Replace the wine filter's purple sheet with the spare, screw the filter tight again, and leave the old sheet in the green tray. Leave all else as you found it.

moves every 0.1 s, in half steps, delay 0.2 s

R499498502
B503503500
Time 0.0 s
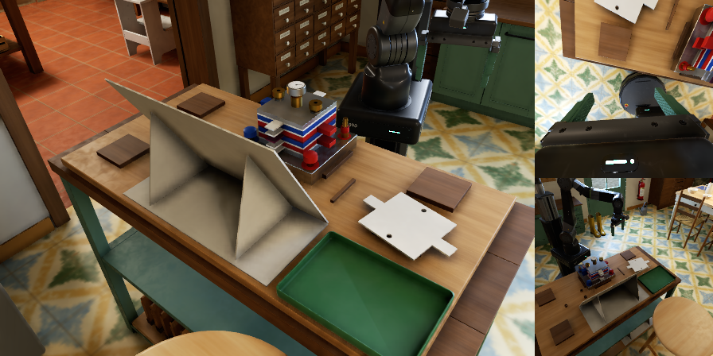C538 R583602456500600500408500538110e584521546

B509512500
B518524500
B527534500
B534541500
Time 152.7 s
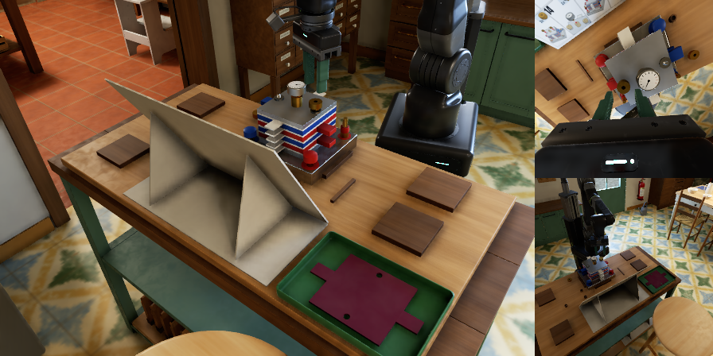C538 R517607467500600500445500584039e591520514

R501500498500384500500
R502502501500384500500
R502506501500384500500
R502516501500384500500
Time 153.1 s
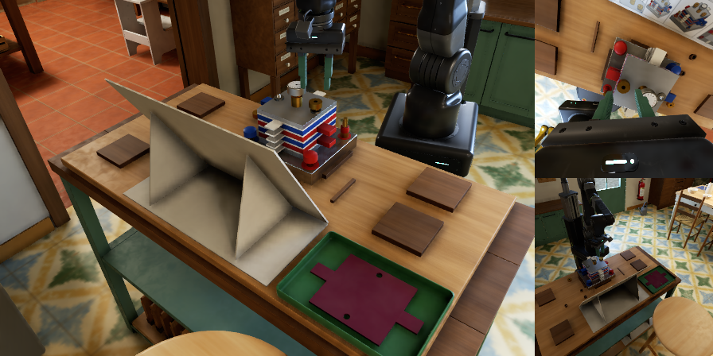C538 R517607467500600500401500513039e591520514

R502528501500384500500
R500538500499384502500
R500540500499384502500
R502534501500384500500
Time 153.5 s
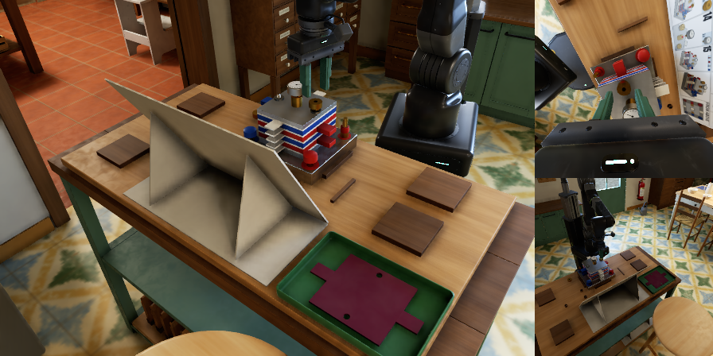C538 R517611467501600500425501434039e590520513

R502524501500392500461
R502512501500432500500
hold
hold
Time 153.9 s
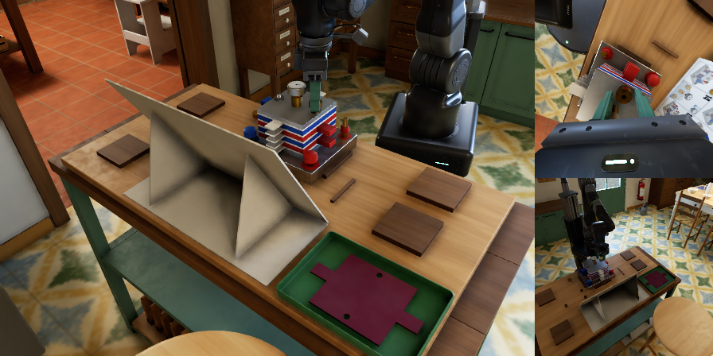C538 R517618467500600500499500400039e588521511

hold
hold
R502498501500508500500
R502498501500548500500
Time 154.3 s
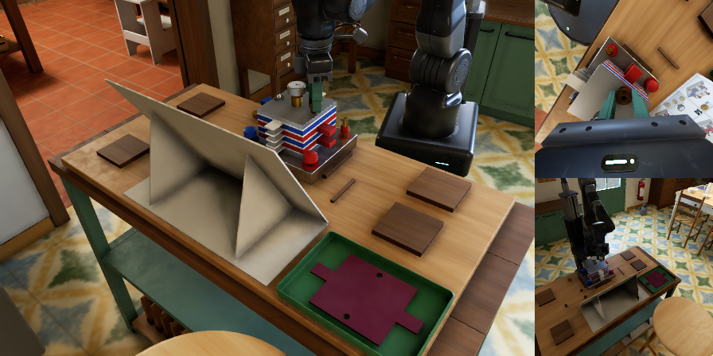C538 R517619467500600500510500400027e588521511

R502498501500590500500
R502498501499610502500
R502498501499614502500
R502498501500616500500
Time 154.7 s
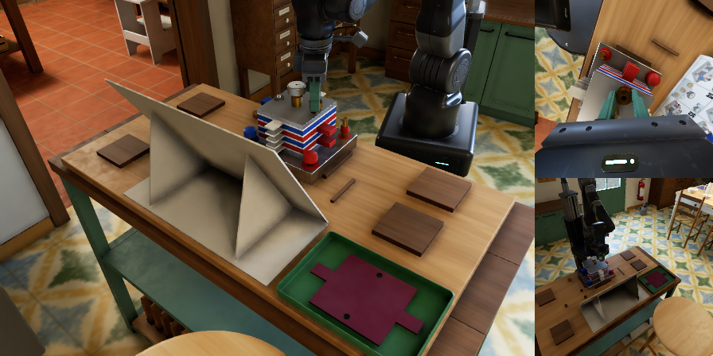C538 R517619467500600500476500403027e588521511

R500498500500616500500
R500498500500616500500
R500498500500616500500
R500498500500616500500
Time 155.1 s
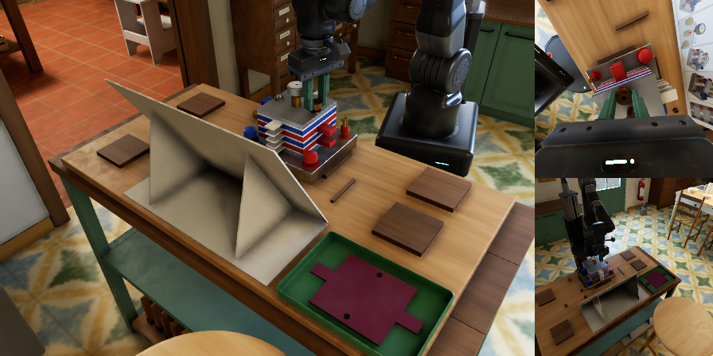C538 R517619467500600500411500454027e588521511

R500498500500616500500
R500498500500616500500
R500498500500616500500
R500498500500616500500
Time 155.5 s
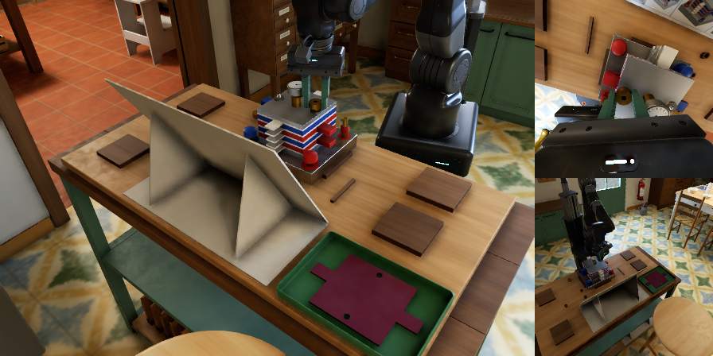C538 R517619467500600500407500537027e588521511

R500498500500616500500
R500498500500616500500
R500498500500616500500
R500498500500616500500
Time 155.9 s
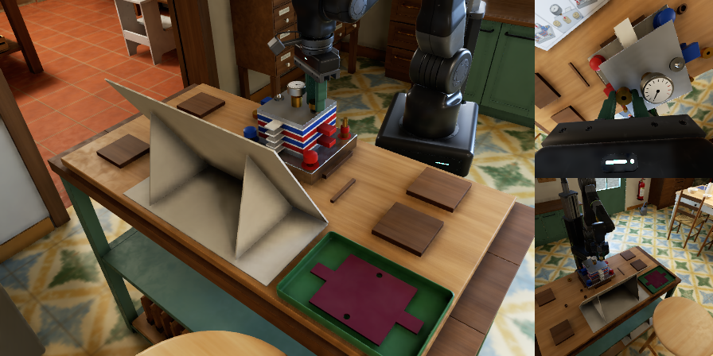C538 R517619467500600500467500594027e588521511

R499498502500616500500
R499498502500616500500
R499498502500616500500
R499498502500616500500
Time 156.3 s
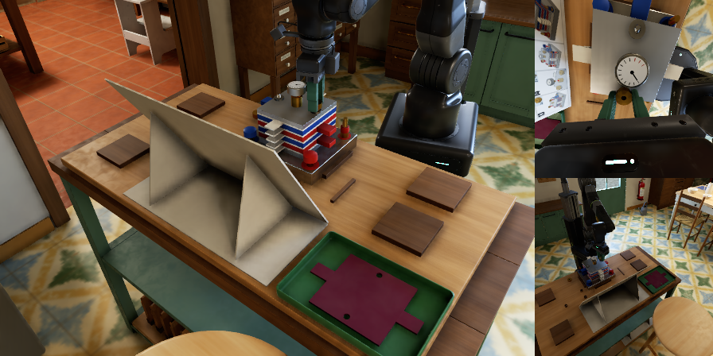C538 R517619467500600500550500587027e588521511

R499498502500608500500
R499498502500568500500
R499498502500526500500
hold
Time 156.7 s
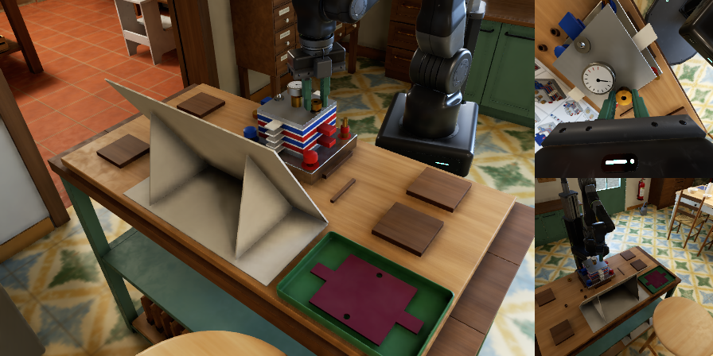C538 R517619467500600500598500521027e588521511

hold
R499498502500500500512
hold
hold
R499498502500498500500
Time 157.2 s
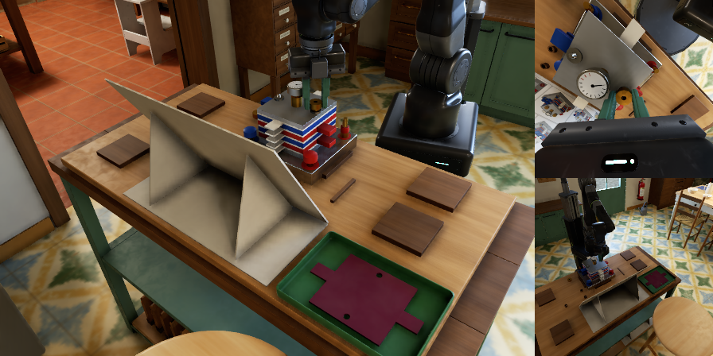C538 R517619467500600500600500509027e588521511

hold
hold
R502498501500492500500
R502490501500452500500
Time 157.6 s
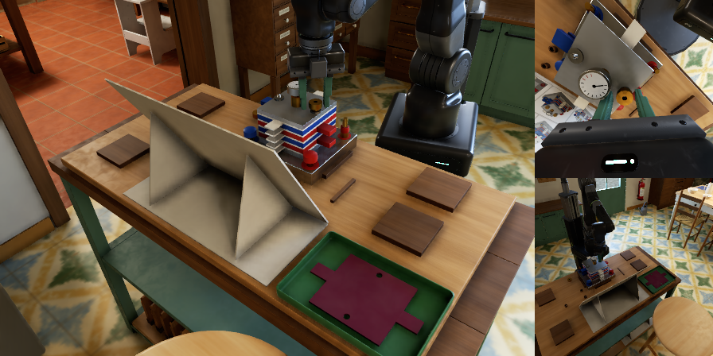C538 R517619467500600500600500510039e588521511

R502480501500410500500
R502468501500388500500
R502460501500384500500
R502460501500384500500
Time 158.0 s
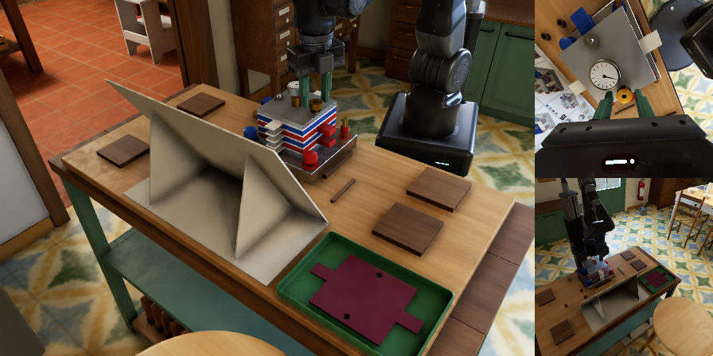C538 R517616467500600500586500551039e588520512

R502464501500384500500
R502476501500384500500
R501488498500384500500
R501496498500384500500
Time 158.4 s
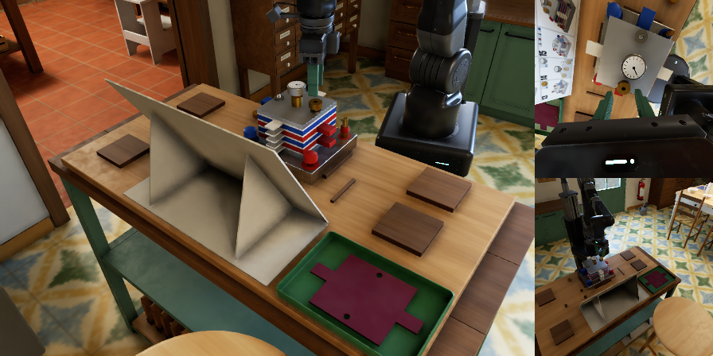C538 R517608467500600500517500599039e591520514

R502500501502384501500
R501500503502384501500
R502498501500384500500
R500498500500386500500
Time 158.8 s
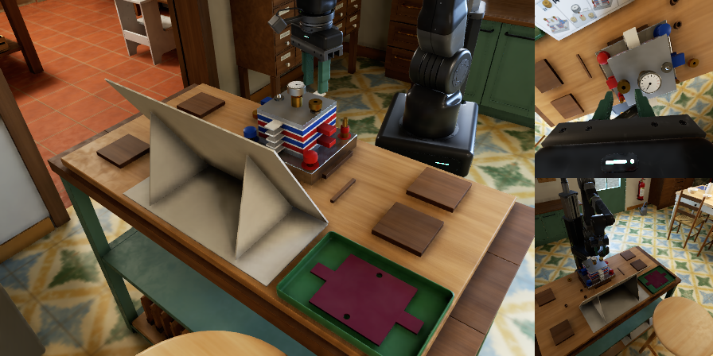C538 R517608467500600500436500577039e591520514

R500500500500386500500
R502502501500384500500
R502506501500384500500
R502518501500384500500
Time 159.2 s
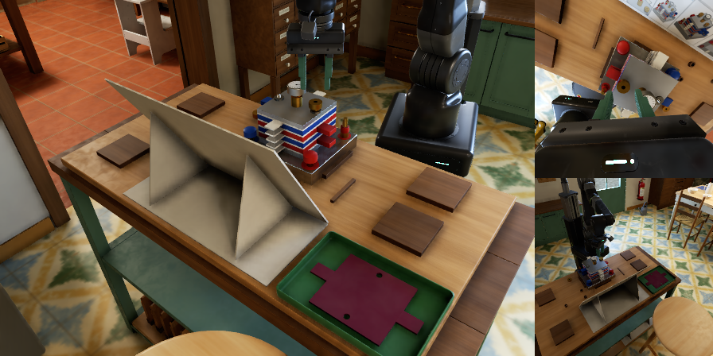C538 R517608467500600500400500503039e591520514

R502530501500384500500
R500538500500384500500
R502540501500384500500
R502534501499384502500
